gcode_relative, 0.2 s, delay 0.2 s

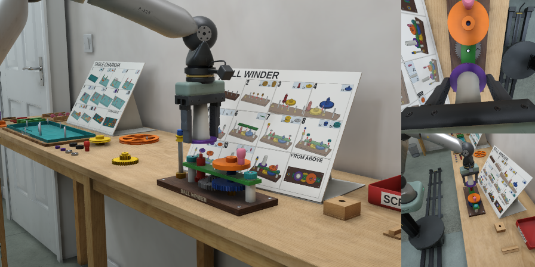R 564 -144 128, 0 0 -100, -100 -10 0, 70. Base. Camera -102 -1028 328, 59 79 -17, 80 -60 -1

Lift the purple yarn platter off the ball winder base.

G91 G1 X-2.8 Y1.0 Z5.2 A0.0 B0.0 C0.0 S60.4
